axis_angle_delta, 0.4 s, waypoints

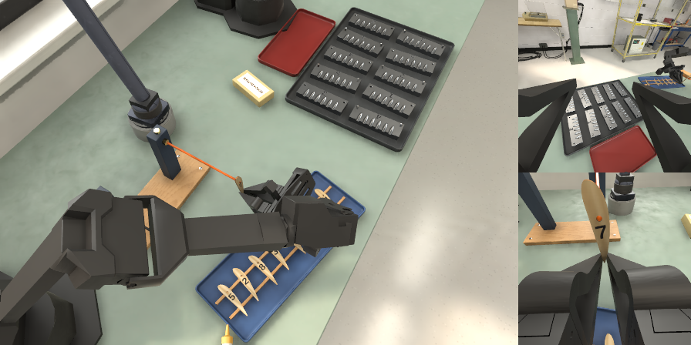R 298 -120 94, -86 16 -48, 16 99 5, 5. L 269 492 334, 79 -53 -31, -53 -84 6, 66. Camera 448 -393 714, -21 46 -87, 91 41 0

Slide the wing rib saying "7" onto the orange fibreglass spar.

right position: -0.2 0.0 0.0; rotation: 0.33 0.73 0.60 0.7; gripper: 0.0
left position: 0.0 0.0 0.0; rotation: 1.00 0.08 0.04 0.1
